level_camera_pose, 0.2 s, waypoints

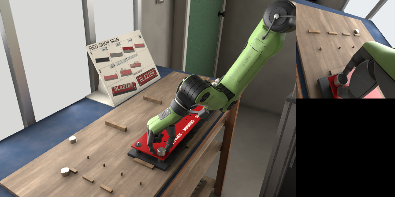R 42 512 655, 0 100 0, -98 0 -18, 15, tips 14 26 124, 16 67 126, 7 44 72, -10 42 64. Base. Camera 579, 0 45 89, 100 -1 0
R511628414500600500402500482015t500500500i500500500m500500500r500500500 B500500500

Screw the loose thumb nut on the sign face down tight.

R511628414500600500402500483009t486505500i513495500m500500499r500500499
